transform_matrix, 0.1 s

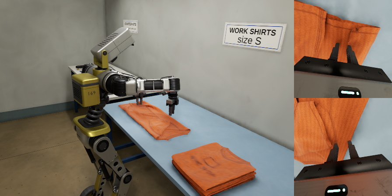R 517 -164 72, 0 0 -100, 94 34 0, 30. L 503 230 26, 1 0 -100, 99 -12 1, 24. Base. Camera -541 -1208 724, 58 74 -34, 79 -61 2
right matrix: -0.343 0.939 -0.002 0.517 0.939 0.343 0.000 -0.164 0.001 -0.002 -1.000 0.072; gripper: 0.030
left matrix: 0.123 0.992 0.015 0.503 0.992 -0.123 0.000 0.230 0.002 0.014 -1.000 0.026; gripper: 0.024
base: 0.000 0.000 0.000

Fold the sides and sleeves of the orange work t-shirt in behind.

left matrix: 0.122 0.992 0.004 0.496 0.992 -0.122 -0.002 0.233 -0.002 0.005 -1.000 0.029
